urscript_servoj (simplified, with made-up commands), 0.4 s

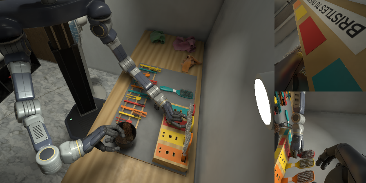R joints 9 64 -28 40 104 -80 -133, 660 19 252, 53 71 -47, -62 70 36, 34, tips 15 22 124, 23 71 125, 6 71 125, -10 41 66, -21 39 60. L joints 49 30 -50 68 3 0 -71, 694 387 125, 76 65 -2, -65 76 2, 23, tips 15 -27 124, 24 -65 125, 6 -65 125, -10 -43 56, -22 -42 51. Torso joints 581. Base. Camera 884 -60 850, -52 35 -78, 51 86 4
right: servoj([0.1514, 1.1148, -0.4802, 0.6947, 1.8091, -1.3965, -2.3277])
right: rq_move(164)
right: set_thumb([0.015, 0.022, 0.124])
right: set_index([0.023, 0.071, 0.125])
right: set_middle([0.006, 0.071, 0.125])
right: set_ring([-0.010, 0.041, 0.066])
right: set_little([-0.021, 0.039, 0.060])
left: servoj([0.8517, 0.5229, -0.8643, 1.1921, 0.0442, -0.0025, -1.2307])
left: rq_move(193)
left: set_thumb([0.015, -0.027, 0.124])
left: set_index([0.024, -0.065, 0.125])
left: set_middle([0.006, -0.065, 0.125])
left: set_ring([-0.010, -0.043, 0.056])
left: set_little([-0.022, -0.042, 0.051])
set_torso([0.581])
set_base([0.000, 0.000, 0.0000])

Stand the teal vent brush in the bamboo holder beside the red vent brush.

right: servoj([0.1508, 1.1154, -0.4800, 0.6919, 1.8093, -1.3967, -2.3294])
right: set_ring([-0.010, 0.041, 0.065])
left: servoj([1.2689, 0.6664, -1.2850, 1.5195, 0.4176, -0.3907, -1.1690])
left: rq_move(172)
left: set_thumb([0.014, -0.023, 0.124])
left: set_index([0.024, -0.070, 0.126])
left: set_middle([0.006, -0.069, 0.125])
left: set_ring([-0.010, -0.041, 0.062])
left: set_little([-0.021, -0.040, 0.056])
set_base([0.000, 0.000, -0.0004])
